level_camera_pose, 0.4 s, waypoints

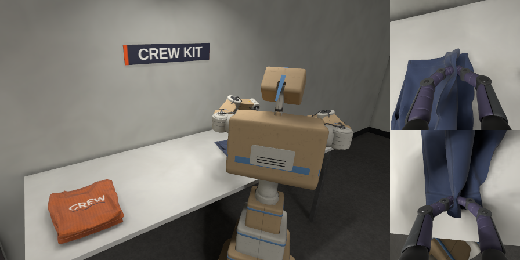R 419 774 1432, -50 85 20, 86 45 25, 1, tips 0 -7 145, 0 10 145. L 358 710 1780, -17 75 63, 96 -3 29, 0, tips 0 8 146, 0 -8 147. Base. Camera 1633, 0 37 93, 100 -1 0
R605693608450585520586545525001t500500500i500500500 L590678695483575563596497529000t500500500i500500500 B500500500

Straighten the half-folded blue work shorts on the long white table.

R606698609443581514582553524000t500527483i500464476 L595690699484575564596498527000t500485493i500521489
